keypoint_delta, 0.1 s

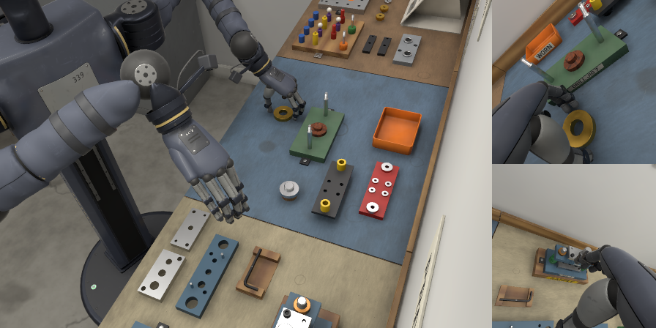R -107 602 487, 0 100 0, 68 0 -73, 96, tips 15 -12 123, 21 106 124, 4 106 125, -13 107 122, -28 104 102. L 16 899 994, 2 100 -1, -91 2 42, 64, tips 15 -7 125, 24 -86 125, 6 -87 125, -10 -41 65, -22 -40 58. Camera 915, -7 74 66, 100 10 0

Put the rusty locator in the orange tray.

L501487498508500497493501503t501492500i499505500m500504500r500501500l501501501
